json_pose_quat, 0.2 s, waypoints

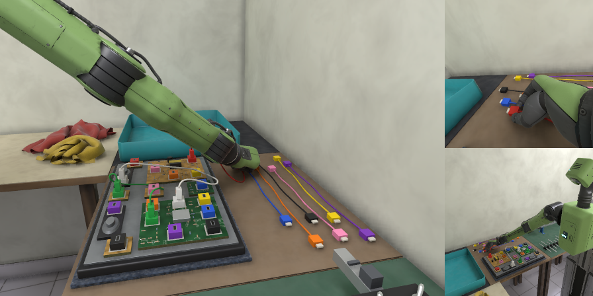R 336 -721 17, 72 6 -69, 9 -100 1, 5, tips 15 33 124, 15 62 126, 7 44 66, -10 41 58. Base. Camera -485 -530 359, 93 -16 -32, -17 -99 -1
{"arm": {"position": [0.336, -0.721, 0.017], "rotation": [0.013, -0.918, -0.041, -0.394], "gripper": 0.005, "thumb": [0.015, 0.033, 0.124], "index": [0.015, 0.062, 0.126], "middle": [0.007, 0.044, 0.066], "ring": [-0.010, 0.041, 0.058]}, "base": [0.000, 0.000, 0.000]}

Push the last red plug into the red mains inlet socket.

{"arm": {"position": [0.332, -0.715, 0.044], "rotation": [0.015, -0.922, -0.137, -0.362], "gripper": 0.000, "thumb": [0.017, 0.049, 0.119], "index": [0.018, 0.045, 0.120], "middle": [0.007, 0.044, 0.063], "ring": [-0.010, 0.041, 0.057]}}
